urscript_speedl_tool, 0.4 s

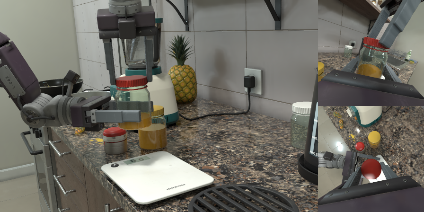R -67 111 792, -2 95 30, 100 0 9, 67. L -50 188 786, 96 0 -29, -29 0 -96, 75. Camera 327, -1 22 97, 100 6 0

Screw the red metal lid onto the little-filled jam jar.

speedl(in_tool([-0.001, 0.003, -0.001, -0.51, 0.00, 1.56]), a=5) # right
rq_move(123) # right
speedl(in_tool([0.000, 0.000, 0.000, 0.00, 0.00, 0.00]), a=5) # left
rq_move(105) # left
